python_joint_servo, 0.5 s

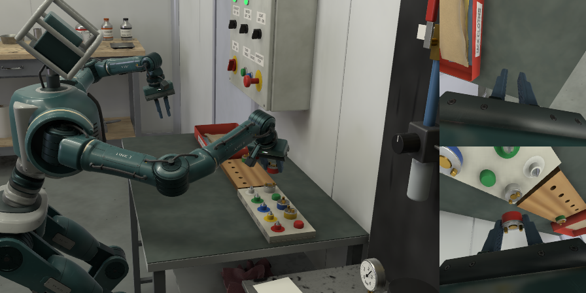R joints 78 34 -60 66 84 -75 -23, 657 -188 108, 37 43 -82, -76 65 0, 36. L joints 118 76 -100 119 -84 93 -46, 402 333 143, 21 0 -98, -98 0 -21, 20. Torso joints 245. Base. Camera 138 -1499 679, 24 91 -34, 97 -25 1
right.servo_j([1.369, 0.598, -1.043, 1.154, 1.469, -1.312, -0.399])
right.gripper.move(0.036)
left.servo_j([2.059, 1.321, -1.747, 2.084, -1.469, 1.621, -0.811])
left.gripper.move(0.020)
torso.move(0.245)
base.move(0.000, 0.000, 0.000)

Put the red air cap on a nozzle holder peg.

right.servo_j([1.329, 0.747, -0.986, 1.089, 1.526, -1.335, -0.561])
right.gripper.move(0.033)
left.servo_j([2.058, 1.321, -1.748, 2.085, -1.470, 1.621, -0.810])
